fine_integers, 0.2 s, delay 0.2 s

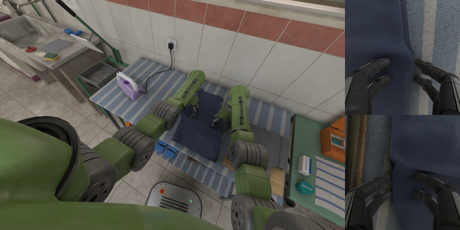R 547 -158 841, -20 5 -98, 6 100 4, 45, tips 19 -30 147, 18 30 147, -18 30 146, -18 -31 147. L 605 60 843, -18 5 -98, 26 97 0, 45, tips 18 31 146, 18 -31 146, -18 -31 146, -18 31 146. Base. Camera 103 19 1545, 53 15 -83, 27 -96 0
54664,-15759,84125,-880,-29325,-712,4451,1869,-3032,14689,1842,3019,14681,-1842,3018,14635,-1842,-3061,14653,60466,6022,84266,-3821,-29265,-352,4525,1839,3066,14636,1842,-3059,14637,-1842,-3074,14621,-1842,3116,14602,0,0,0

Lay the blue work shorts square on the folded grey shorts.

55501,-15784,83914,-1023,-30287,-510,4459,1869,-3041,14687,1842,2996,14678,-1842,3057,14586,-1842,-3050,14659,61067,5811,84084,-3959,-30160,-4,4548,1839,3075,14634,1842,-3077,14635,-1842,-3091,14627,-1842,3190,14617,1,-21,1
